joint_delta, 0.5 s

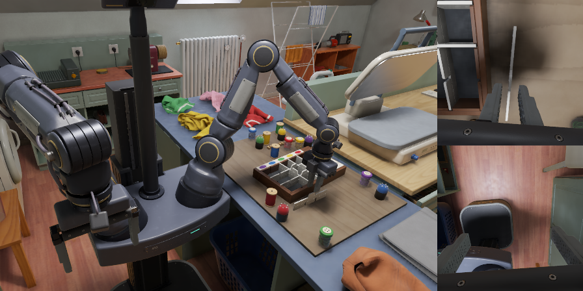R joints 6 1 17 97 -20 86 13, 371 -247 1136, 0 0 -100, 0 -100 0, 110. L joints 34 7 -15 111 -16 49 49, 275 486 942, -1 0 -100, 100 -3 -1, 22. Torso joints 515. Base. Camera 813 -304 1598, -71 49 -50, 55 84 4

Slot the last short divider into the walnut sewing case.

L513542494516507439491500 B500500500
